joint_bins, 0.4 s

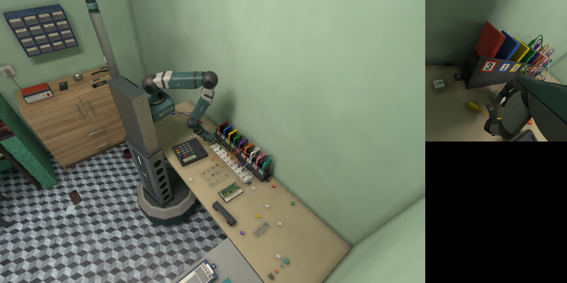R joints 51 76 129 -64 16, 292 -253 37, 15 7 -99, 44 -90 1, 11, tips 17 29 106, 18 65 108, 7 44 74. Torso joints 806. Base. Camera -541 -1028 1249, 51 46 -73, 68 -73 1

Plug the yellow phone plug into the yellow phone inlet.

124 131 126 127 129 26 128 128 128 128 127 128 128 128 128 128 128 128 128
